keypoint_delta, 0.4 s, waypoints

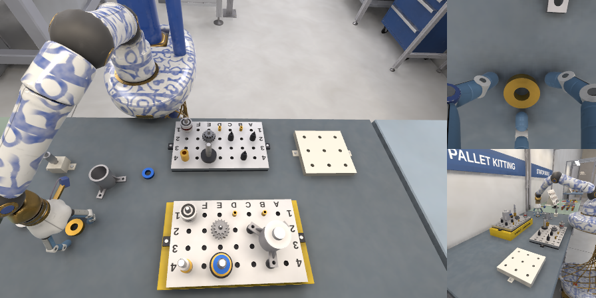R -392 649 132, 0 100 1, 82 1 -57, 66, tips 0 -41 147, 36 21 147, -35 20 147. Base. Camera 1525, 4 85 53, 100 -5 0

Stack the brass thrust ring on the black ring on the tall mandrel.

R500500500514500490486500510t500509500i491495500m507495500 B500500500
